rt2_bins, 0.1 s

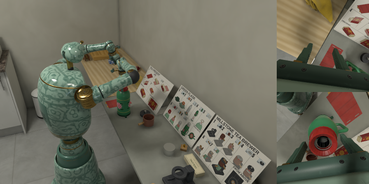R 475 -18 1015, 0 0 -100, 67 74 0, 95. L 612 272 1073, 37 2 -93, 6 -100 0, 58. Base. Camera -369 -1338 1908, 52 68 -51, 80 -60 1

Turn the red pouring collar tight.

0 128 128 128 128 128 170 34 128 128 128 128 128 128 121 128 128 128
